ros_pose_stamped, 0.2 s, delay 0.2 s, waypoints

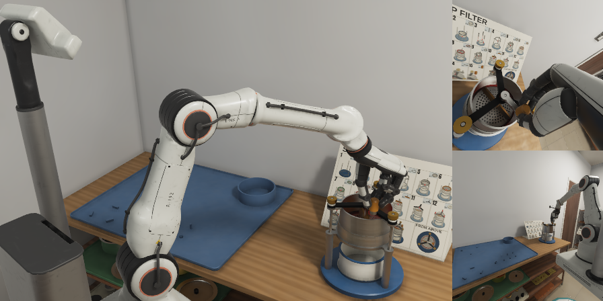R 684 -208 297, -1 0 -100, 90 -43 -1, 15, tips 22 46 176, 34 83 178, 9 82 177, -14 61 79, -31 60 72. Base. Camera -442 -795 1036, 63 65 -42, 71 -71 -4
pose: {position: {x: 0.6838, y: -0.2081, z: 0.2974}, orientation: {x: -0.845, y: -0.535, z: 0.007, w: 0.003}}
gripper: {position: 0.0153}
thumb: {thumb_x: 0.0216, thumb_y: 0.0458, thumb_z: 0.1763}
index: {index_x: 0.0338, index_y: 0.0831, index_z: 0.1780}
middle: {middle_x: 0.0087, middle_y: 0.0818, middle_z: 0.1772}
ring: {ring_x: -0.0142, ring_y: 0.0611, ring_z: 0.0794}
little: {little_x: -0.0311, little_y: 0.0596, little_z: 0.0722}
base: {forward: 0.0000, left: 0.0000, turn_left: 0.000}

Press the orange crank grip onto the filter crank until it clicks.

pose: {position: {x: 0.6949, y: -0.2162, z: 0.2968}, orientation: {x: -0.778, y: -0.628, z: 0.005, w: 0.002}}
gripper: {position: 0.0003}
thumb: {thumb_x: 0.0245, thumb_y: 0.0707, thumb_z: 0.1683}
index: {index_x: 0.0312, index_y: 0.0702, index_z: 0.1733}
middle: {middle_x: 0.0083, middle_y: 0.0721, middle_z: 0.1725}
ring: {ring_x: -0.0144, ring_y: 0.0616, ring_z: 0.0791}
little: {little_x: -0.0302, little_y: 0.0588, little_z: 0.0722}
base: {forward: 0.0000, left: -0.0007, turn_left: 0.000}
